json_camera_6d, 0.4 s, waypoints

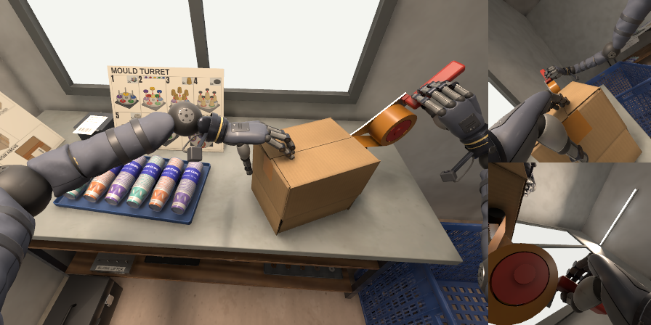R 446 -164 585, -36 -69 63, -65 -30 -70, 16, tips 14 29 124, 21 60 124, 4 60 125, -12 61 121, -28 60 109. L 62 0 561, 49 62 61, -87 38 31, 96, tips 15 10 124, 21 -100 125, 4 -104 125, -13 -105 121, -28 -102 103. Base. Head 4 46. Camera 1392, 0 -70 -72
{"right": {"position": [0.446, -0.164, 0.585], "rotation": [-0.667, 0.660, 0.345, -0.653, -0.296, -0.697], "gripper": 0.016, "thumb": [0.014, 0.029, 0.124], "index": [0.021, 0.060, 0.124], "middle": [0.004, 0.060, 0.125], "ring": [-0.012, 0.061, 0.121], "little": [-0.028, 0.060, 0.109]}, "left": {"position": [0.062, 0.000, 0.561], "rotation": [0.041, 0.681, -0.731, -0.871, 0.383, 0.308], "gripper": 0.096, "thumb": [0.015, 0.010, 0.124], "index": [0.021, -0.100, 0.125], "middle": [0.004, -0.104, 0.125], "ring": [-0.013, -0.105, 0.121], "little": [-0.028, -0.102, 0.103]}, "base": [0.000, 0.000, 0.000], "head": [0.062, 0.800]}

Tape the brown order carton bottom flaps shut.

{"right": {"position": [0.455, -0.153, 0.606], "rotation": [-0.730, 0.629, 0.267, -0.586, -0.377, -0.718], "gripper": 0.002, "thumb": [0.015, 0.061, 0.111], "index": [0.021, 0.050, 0.120], "middle": [0.004, 0.054, 0.122], "ring": [-0.012, 0.056, 0.120], "little": [-0.027, 0.058, 0.109]}, "left": {"position": [0.061, 0.007, 0.569], "rotation": [0.038, 0.684, -0.729, -0.892, 0.352, 0.285], "gripper": 0.083, "thumb": [0.015, 0.010, 0.124], "index": [0.020, -0.089, 0.127], "middle": [0.005, -0.098, 0.126], "ring": [-0.013, -0.105, 0.121], "little": [-0.028, -0.103, 0.103]}, "base": [0.000, 0.000, 0.000], "head": [0.061, 0.800]}
